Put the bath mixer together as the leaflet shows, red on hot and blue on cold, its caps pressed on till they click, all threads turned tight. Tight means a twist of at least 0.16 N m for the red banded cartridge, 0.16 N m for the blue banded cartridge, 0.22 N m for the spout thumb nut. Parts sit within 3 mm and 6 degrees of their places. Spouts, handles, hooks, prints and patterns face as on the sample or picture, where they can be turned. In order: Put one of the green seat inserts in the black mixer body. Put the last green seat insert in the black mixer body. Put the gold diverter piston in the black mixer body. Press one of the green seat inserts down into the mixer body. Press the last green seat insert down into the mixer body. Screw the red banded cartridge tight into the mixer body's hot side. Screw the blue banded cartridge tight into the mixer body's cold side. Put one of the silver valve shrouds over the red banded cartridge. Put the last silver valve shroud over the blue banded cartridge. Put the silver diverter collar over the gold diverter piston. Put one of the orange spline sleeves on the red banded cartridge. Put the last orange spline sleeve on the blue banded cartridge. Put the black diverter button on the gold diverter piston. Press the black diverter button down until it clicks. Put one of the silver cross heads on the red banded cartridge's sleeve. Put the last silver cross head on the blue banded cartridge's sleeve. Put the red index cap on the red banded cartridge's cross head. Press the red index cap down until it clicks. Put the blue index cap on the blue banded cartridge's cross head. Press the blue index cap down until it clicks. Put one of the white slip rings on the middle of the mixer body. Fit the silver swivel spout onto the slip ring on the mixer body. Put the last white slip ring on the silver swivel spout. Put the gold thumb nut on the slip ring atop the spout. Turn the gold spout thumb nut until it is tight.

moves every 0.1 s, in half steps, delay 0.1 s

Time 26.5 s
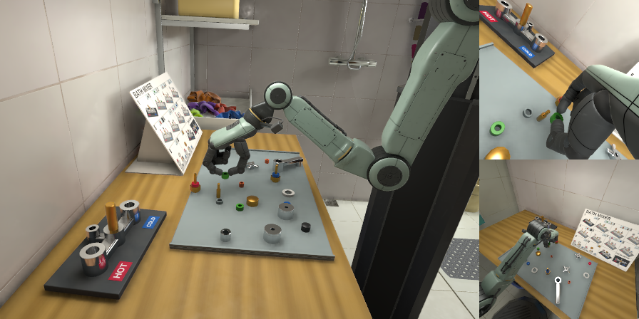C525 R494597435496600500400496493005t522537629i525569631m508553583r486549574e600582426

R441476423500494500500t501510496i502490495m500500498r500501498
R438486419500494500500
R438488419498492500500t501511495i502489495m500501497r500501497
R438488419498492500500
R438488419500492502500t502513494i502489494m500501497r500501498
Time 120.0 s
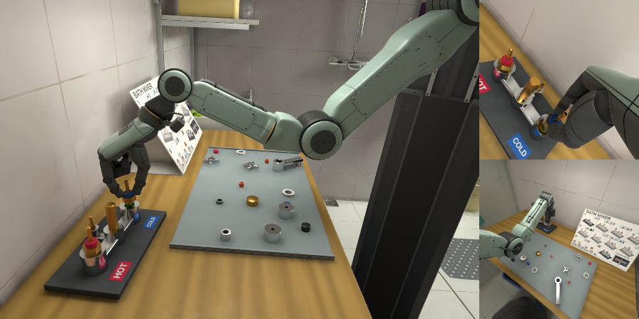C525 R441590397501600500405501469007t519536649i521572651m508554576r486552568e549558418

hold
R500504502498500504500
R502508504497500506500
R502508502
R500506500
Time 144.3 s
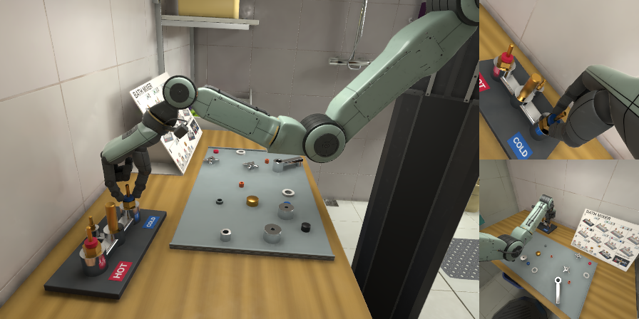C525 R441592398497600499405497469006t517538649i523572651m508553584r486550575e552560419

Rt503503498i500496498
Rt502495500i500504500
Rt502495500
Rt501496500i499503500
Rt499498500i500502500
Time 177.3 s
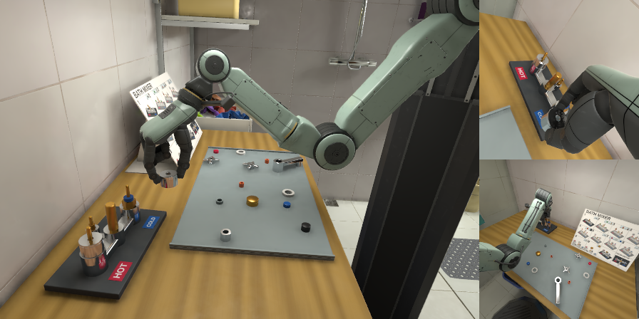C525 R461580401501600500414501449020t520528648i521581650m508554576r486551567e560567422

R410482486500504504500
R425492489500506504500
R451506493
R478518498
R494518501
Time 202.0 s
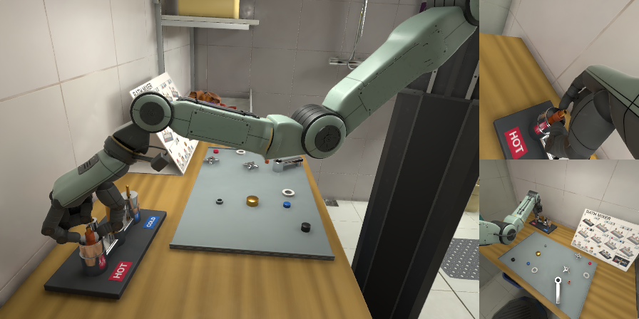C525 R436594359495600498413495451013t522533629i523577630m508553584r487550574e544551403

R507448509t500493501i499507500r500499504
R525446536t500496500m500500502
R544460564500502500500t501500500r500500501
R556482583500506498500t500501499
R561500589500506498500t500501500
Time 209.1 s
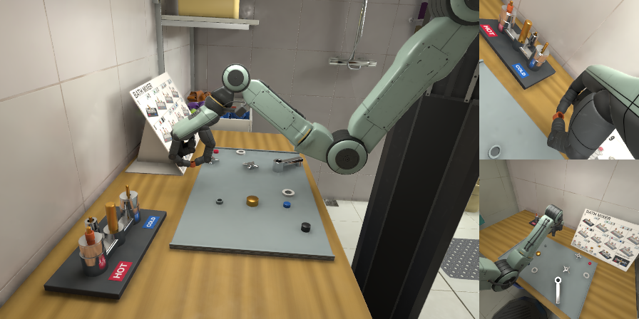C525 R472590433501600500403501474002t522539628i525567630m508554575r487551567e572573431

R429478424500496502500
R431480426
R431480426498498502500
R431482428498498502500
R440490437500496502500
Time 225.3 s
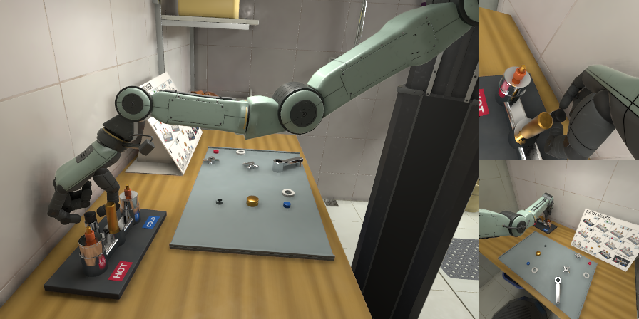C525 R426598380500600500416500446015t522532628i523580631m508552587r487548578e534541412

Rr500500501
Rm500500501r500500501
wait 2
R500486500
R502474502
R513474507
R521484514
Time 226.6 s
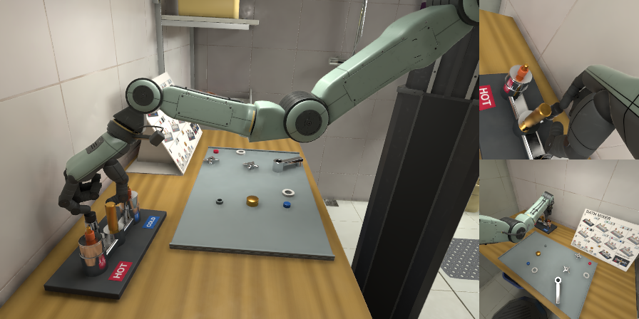C525 R430595383500600500416500446015t522532629i523580630m508552589r487548580e538546414

R504518500500500500500
R504524500
R504530500
R506536501
R506540501i499503504
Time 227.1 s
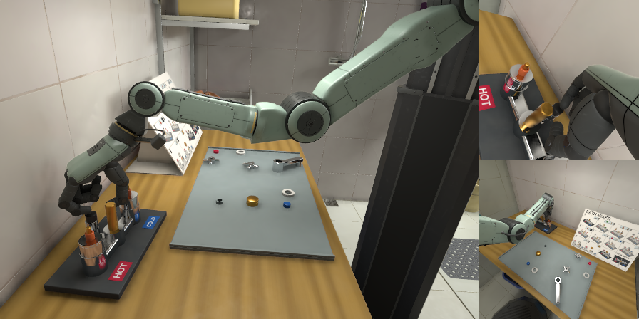C525 R430596383498600499416498446014t522532629i524578627m508552589r487548580e539547414

R506540501i499503505
Ri499504506
Ri499504507
Ri498505508
R508534503t500497500i498508508
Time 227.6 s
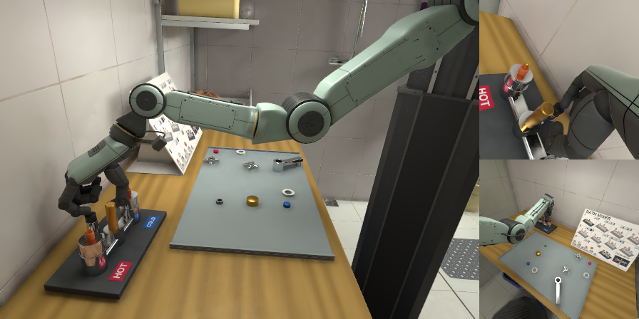C525 R430596383497600498416496446013t522533629i524578627m508552589r487548580e539547414

R506516501t500493501i497514508
R502494502t499490501i496520507
R500470502i496520505
R503452510t500496499i498516502
R518444541502498498500t500499499i500499497
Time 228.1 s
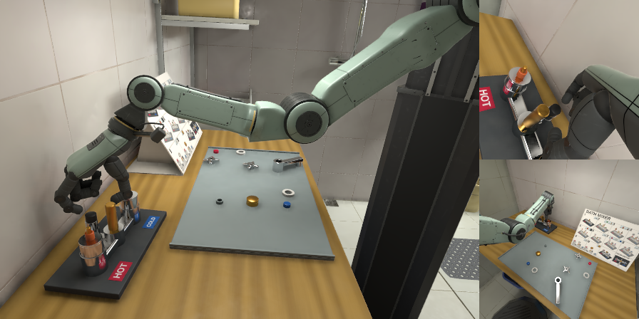C525 R430593383499600499416499446031t522523629i520596635m508552590r487548580e538547414

R537456575500496500500i501492496
R545480594500494500500i502491497
R546500600500494498500i501495498
R546510602500494498500
R548510600500494498500i500499500
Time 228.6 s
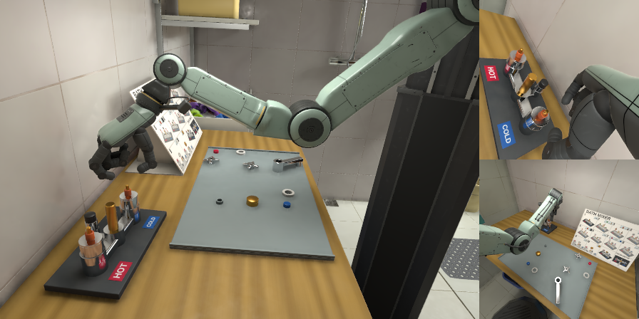C525 R439584403499600500418499443030t522523628i522591631m508552590r487548580e544553424

R548510600502494498500
R548510602502492498500
R548510602500492498500
R546510602500494498500
R546510600500494498500
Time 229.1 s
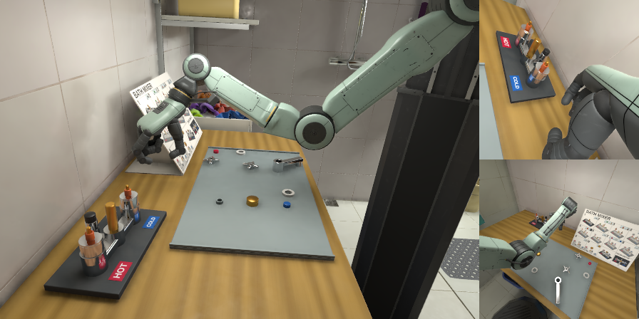C525 R453587433499600500422499437030t522523629i522590631m508552590r487548580e552560437

R548508600500494498500
R548508600502494498500
R548510600502494498500
R545510598500494498500
R546510600500494500500
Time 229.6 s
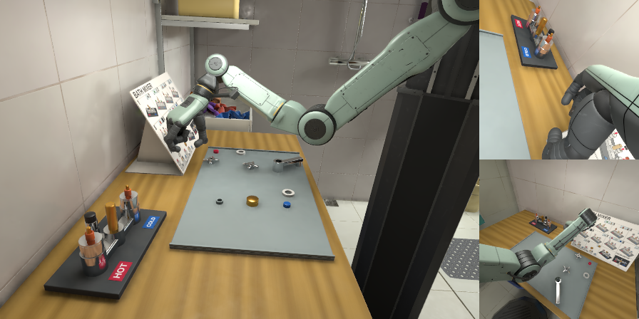C525 R466589460500600500426500433030t522523629i522590631m508552590r487548580e558561449

R545510598502494500500
R545514596502494498500
R538526583500494498500
R530540565500494500500
R517546537
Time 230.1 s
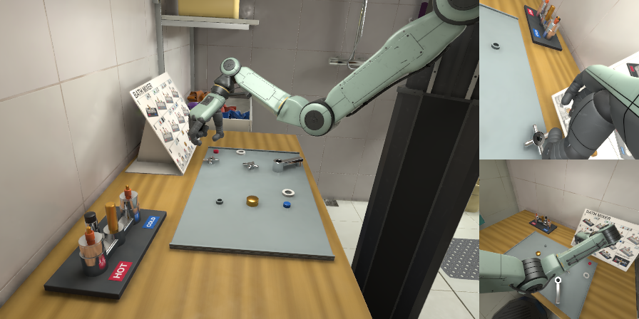C525 R477593484500600499430499429030t522523629i522590631m508552590r487548580e563559461

R507542511
R502524500
hold
hold
R500500500
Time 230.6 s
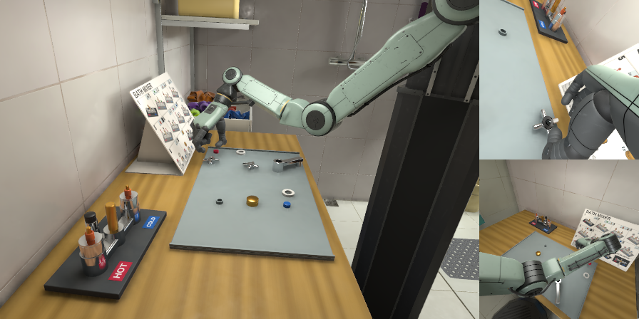C525 R480602489499600500431499428030t522523629i522590631m508552590r487548580e564560463

R500504500t500501500i500498500
R500520498t501505500i501495500
R500536498
R500546500i501495500
R500546500t500503500i500495500
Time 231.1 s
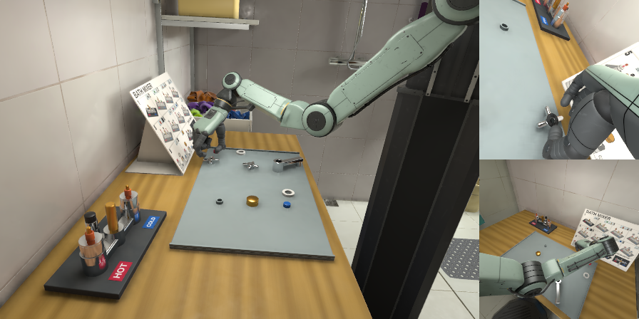C525 R479607488500600500431500428023t522527629i523586630m508552590r487548580e565560462

R502532500t500503500i500495500
R500516500t500503500i501495500
R500506500502500500500t500503500i501495500
Rt500503500i501495500
Rt500503500i500495500
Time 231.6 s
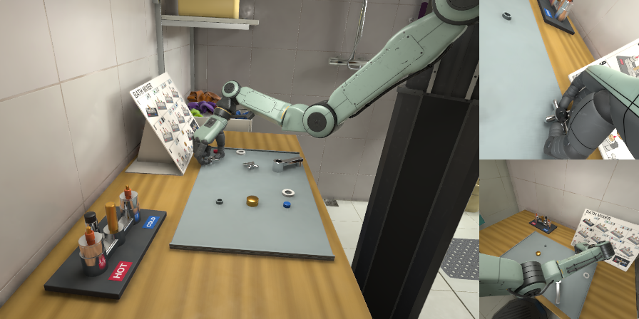C525 R480613488500600500431500428015t522531629i524578631m508552590r487548580e565561462

Rt500503500i500495500
Rt500499500i500499500
Rt500503499i501496498m500500499r500500499
Rt500507497i501493496m500500496r500500496
Rt501511496i502490495
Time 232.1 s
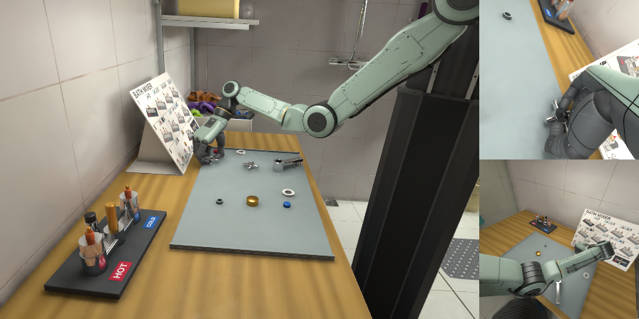C525 R480613488500600500431500428012t522532629i524575631m508552589r487548579e565561462

Rm500500496r500500496
R500498500t501510496i502488495m500500496r500500497
Rm500500496r500500497
Rt500506498i501491497m500500496r500501497
Rt500503499i501494498m500500496r500501497
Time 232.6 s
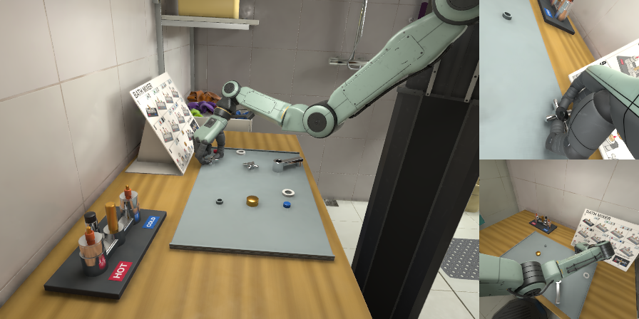C525 R479613488500600500431500428009t523535628i524574631m508553582r487549573e565561462

R500498500m500500496r500501497
Rm500500497r500501497
Rm500501497r500501497
hold
Rr500502499
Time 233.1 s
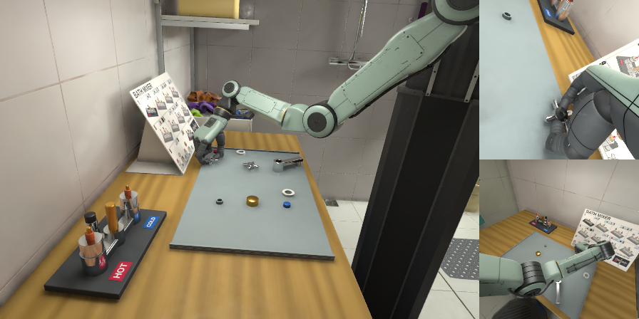C525 R479613489500600500431500428010t523535629i524575631m508553577r487550568e565561462

R500490500
R500474498
R497456490
R492442475
R483442449500502500500
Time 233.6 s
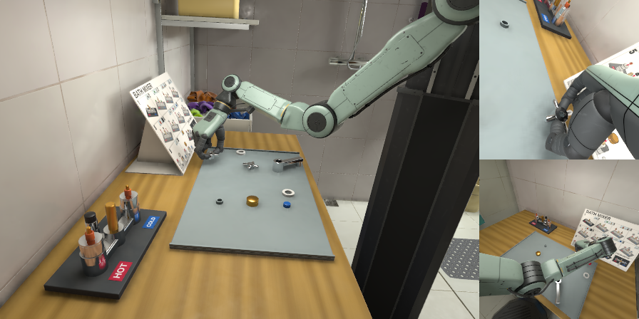C525 R479608488500600500431500428010t523535629i524575631m508554576r487552568e565561462

R475454424t500505497i502492496
R469468406498502498500t500506497i502491496
R467476401498502498500t500507497
R467480401500502500500t500508497i501489495
R467480401500502500500t501509496i502488494
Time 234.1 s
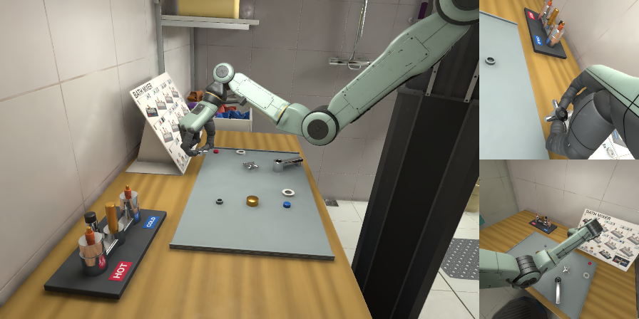C525 R471596464500600500429501429010t522535629i524575631m508554576r487552568e562563453

R469480400498502500500t501510496
R469482400498502502500
R467482401498504502500
R466480399
R467480401500502500500
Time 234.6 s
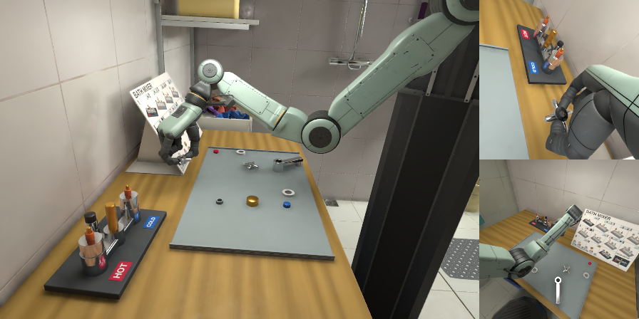C525 R462591437500600500427500431010t522535629i524574631m508554576r487552568e559564441

R467480403500502500500
R467478403
R467478401498502502500
R469480400
R469480400500502500500
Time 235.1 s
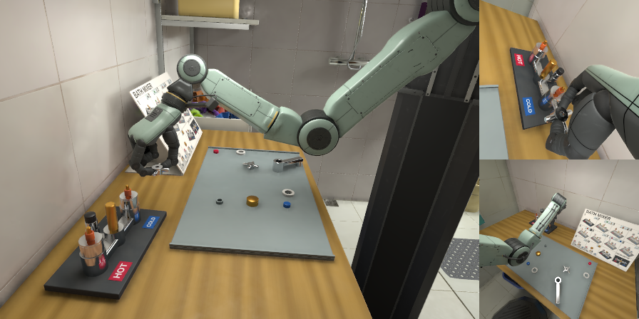C525 R453585409500600500426500433010t522535629i524574631m508554576r487552568e552560429

R469482400500504500500
R467480401
R467480403
R467478403498502502500
R467482401
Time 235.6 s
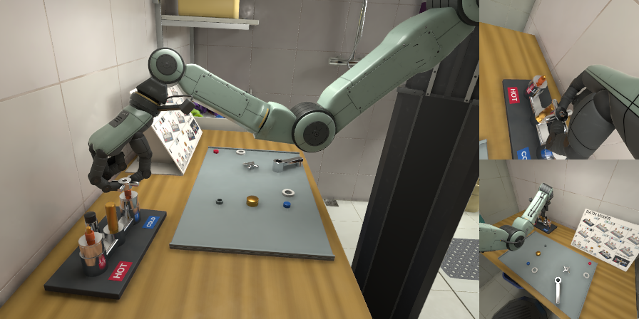C525 R444580382501600500425501434010t522535629i524574631m508554576r487552568e544553416

R467486401500502502500
R472502414500502502500
R480524438498502502500
R489536465498502502500
R495534490
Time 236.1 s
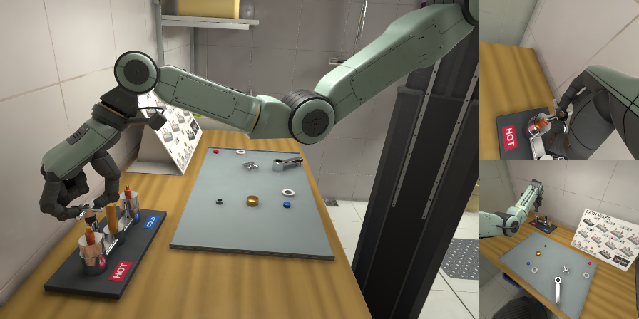C525 R436582360501600500423501436010t522535629i524574631m508554576r487552568e537543404

R500522502
R500510504t501508496i501490495
Rt501504498i501493497r500500499
R500500500t501503498i501494497
Rt500503498
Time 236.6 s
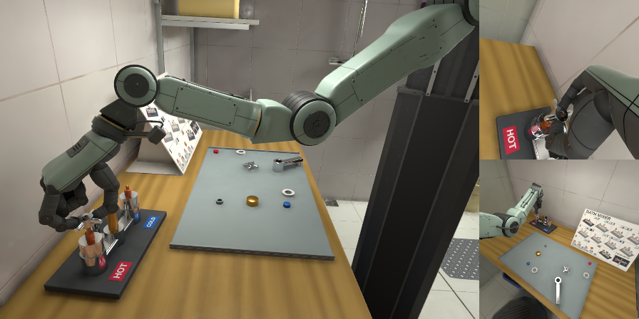C525 R436586359500600500423500436010t523535629i524575631m508554576r487552567e538544403

R502504500500502500500
R502510502
R502514502500502500500
R500516502
R500514500t500504498i501492497
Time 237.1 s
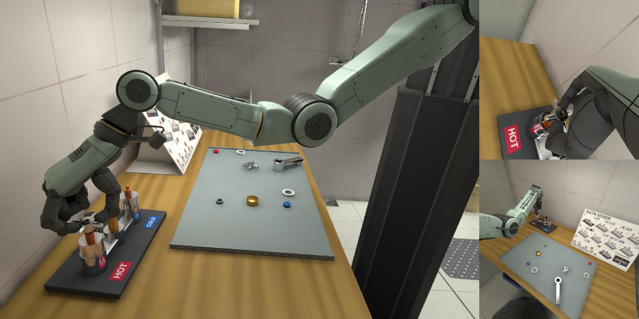C525 R436588359500600500422500437010t523535629i524575631m508554576r487552567e539545403

R500512500t499506498i501491496
R502508500t500507497i502490495
R502508500t500508497i502489495
R502508500t501509496i502488495
Ri502488495
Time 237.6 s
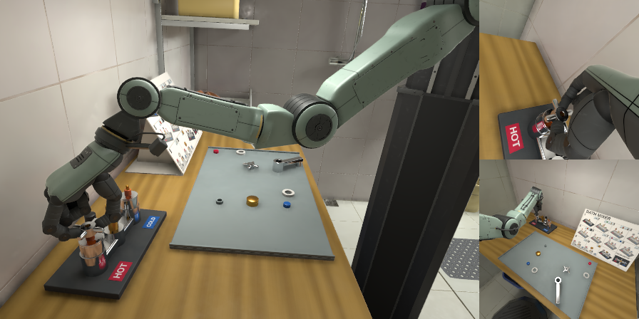C525 R436591359500600500422500437010t522535629i524574630m508554576r487552567e539546403

hold
hold
R502510500t501510496i502488494
R502516500i502487494
R502520502
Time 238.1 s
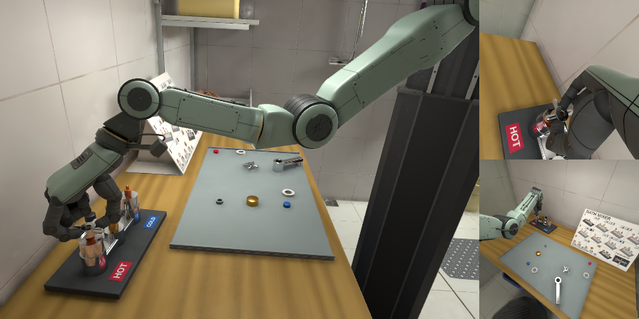C525 R436591359499600500422499437009t523536628i524574630m508554576r487552567e539546403

R502524502
R502526502
R504528500
R504524500
hold
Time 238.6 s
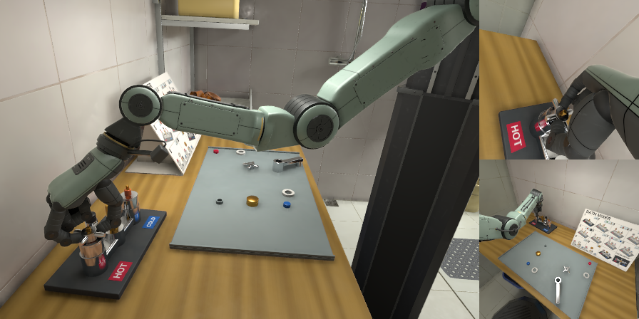C525 R436594359499600500422499437009t523536628i524574630m508554576r487552567e540546404

hold
R502508500t500505499i501493498
R500502500t500500501i500499500
R500500500t500499500i500501500
hold
Rt500499499i500500499
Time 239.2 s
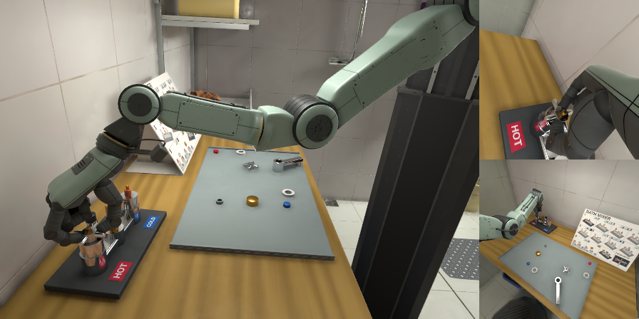C525 R436593359500600500422500437011t523535629i523576631m508554576r487552567e540546404

Rt500498499i500501499
Rt500495501i499504500
Rt500495500
R500496500t500498500m500499502r500499502
R502472502t500497500i500505500m500499507r500497507
R507448509t499494500i499508500r500497509
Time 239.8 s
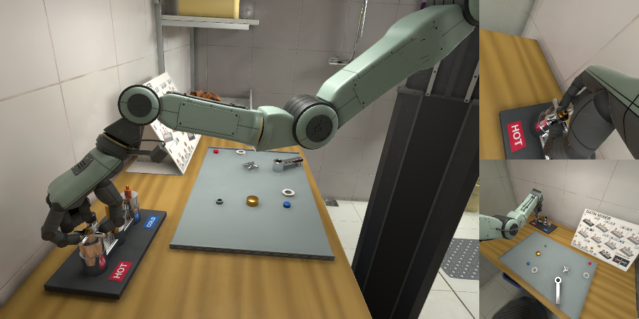C525 R436594359500600500422500437018t523529628i523580630m508553576r487552567e540546404

R524448538t499492503i499509500m500500507r500497508
R540462565500502498500t499495501m500500507r500499506
R552482582500504498500t500499500m500500506
R557500591500506498500
R561512593500506498500r500500501
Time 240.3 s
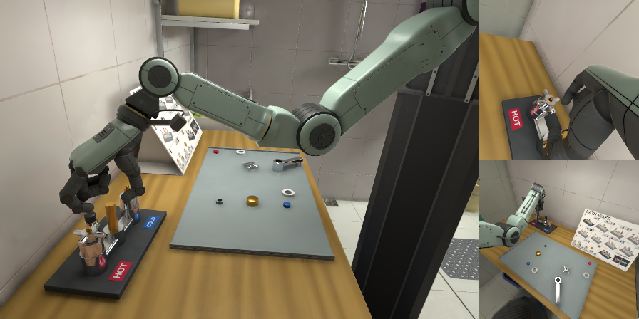C525 R444583372499600500421499439030t522522630i522590630m508552588r487548578e545553410

R561514593502504498500
R559514593502504498500
R559514593500506498500
R561514595500506498500
R561514595502506498500
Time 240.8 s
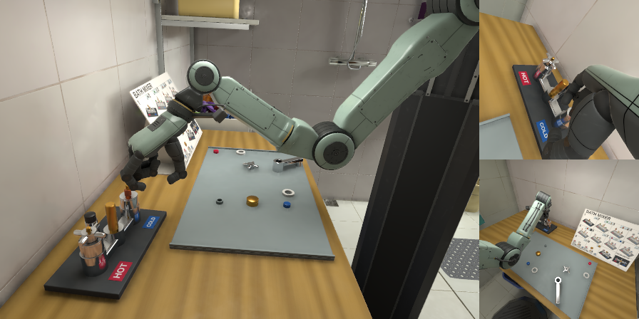C525 R460586397499600500418499443029t522523629i522590630m508553589r487548579e560567421

R559512595502506498500
R559512593
R559514593500504496500
R559514595500506498500
R561514595502506498500
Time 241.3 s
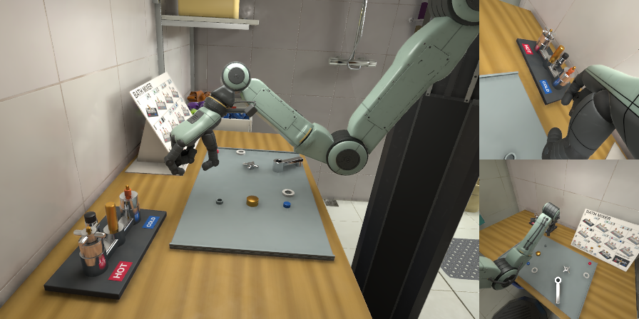C525 R477589423499600500415499447029t522523629i522590630m508553589r487548579e574574430

R561514593502506498500
R559512593502506498500
R559512595500506498500
R559512595500506498500
R559514595502506498500
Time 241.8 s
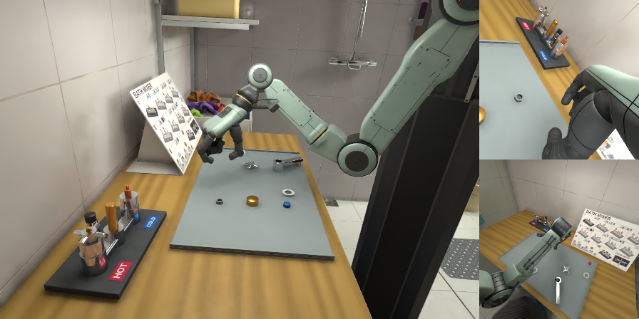C525 R493592448499600500412499452029t522523629i522590630m508553589r487548579e586578437

R559514595502506498500
R559514593
R556516587500504498500
R549520578502506498500
R535526555
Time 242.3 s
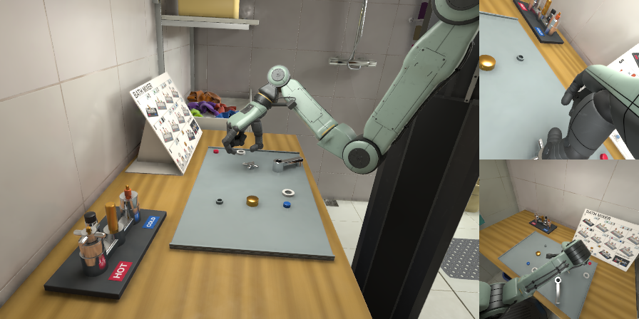C525 R509596473500600499410499457029t522523629i522590630m508553589r487548579e593579443

R519530530
R507524511
hold
hold
hold
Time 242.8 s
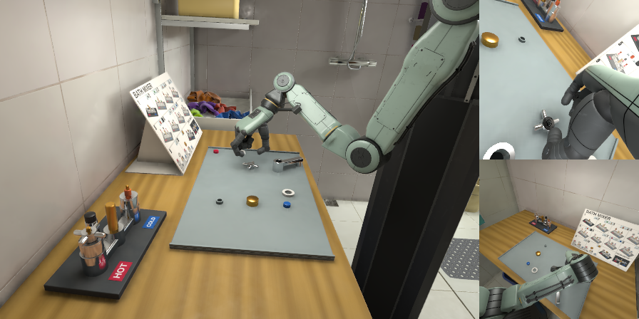C525 R514602482501600500409500458029t522523629i522590630m508553589r487548579e595579444

R500518502t500502500i500497500
R500538502t500504500i500495500
R502548500
R502546500500500502500t500504500i500495500
R500532500t500504500i500495500
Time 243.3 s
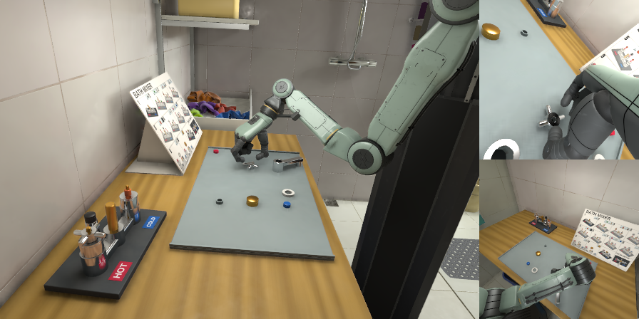C525 R514608482501600500409501458024t522526629i522586630m508553589r487548579e597580442

R500516500i500495500
Rt501503500i501495500
Rt501503500i501495500
R500500498t500503500i501495500
Rt500503500i501495500
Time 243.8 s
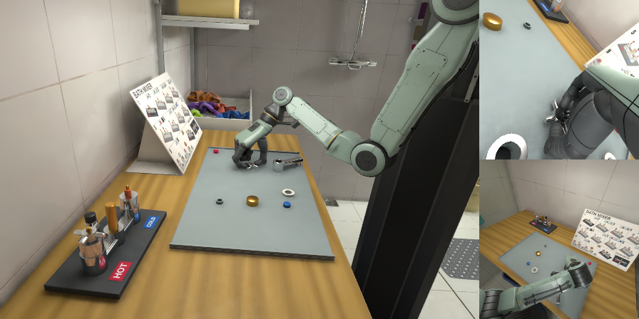C525 R514613482500600500409500458016t522530629i523579631m508553589r487548579e598580441

Rt499503500i500495500
Rt500500499i500498499
Rt500504497i500495497m500500498r500501498
Rt501509496i501492495m500500496r500500496
Rt501510496i502491495
